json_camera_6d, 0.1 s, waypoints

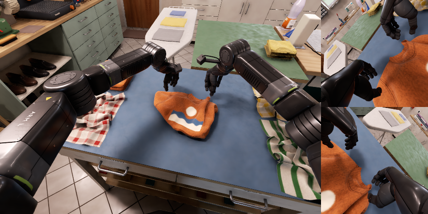R 225 -74 695, 1 83 56, -3 -56 83, 31, tips 15 24 124, 21 70 125, 4 71 125, -13 71 122, -28 74 109. L 46 -101 743, -4 71 70, -64 52 -56, 35, tips 15 -22 125, 21 -71 125, 4 -72 125, -12 -72 122, -28 -74 110. Base. Head 9 46. Camera 1397, -1 -67 -74
{"right": {"position": [0.225, -0.074, 0.695], "rotation": [-0.999, 0.030, -0.020, -0.034, -0.555, 0.831], "gripper": 0.031, "thumb": [0.015, 0.024, 0.124], "index": [0.021, 0.070, 0.125], "middle": [0.004, 0.071, 0.125], "ring": [-0.013, 0.071, 0.122], "little": [-0.028, 0.074, 0.109]}, "left": {"position": [0.046, -0.101, 0.743], "rotation": [0.765, 0.471, -0.440, -0.643, 0.521, -0.561], "gripper": 0.035, "thumb": [0.015, -0.022, 0.125], "index": [0.021, -0.071, 0.125], "middle": [0.004, -0.072, 0.125], "ring": [-0.012, -0.072, 0.122], "little": [-0.028, -0.074, 0.110]}, "base": [0.000, 0.000, 0.000], "head": [0.151, 0.798]}

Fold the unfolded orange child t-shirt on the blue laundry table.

{"right": {"position": [0.221, -0.067, 0.708], "rotation": [-1.000, 0.022, -0.003, -0.014, -0.525, 0.851], "gripper": 0.032, "thumb": [0.015, 0.023, 0.124], "index": [0.021, 0.070, 0.125], "middle": [0.004, 0.071, 0.125], "ring": [-0.013, 0.071, 0.122], "little": [-0.028, 0.073, 0.109]}, "left": {"position": [0.051, -0.094, 0.753], "rotation": [0.762, 0.476, -0.440, -0.646, 0.504, -0.573], "gripper": 0.035, "thumb": [0.014, -0.022, 0.124], "index": [0.021, -0.071, 0.125], "middle": [0.004, -0.072, 0.125], "ring": [-0.012, -0.073, 0.122], "little": [-0.028, -0.076, 0.110]}, "base": [0.000, 0.000, 0.000], "head": [0.148, 0.798]}
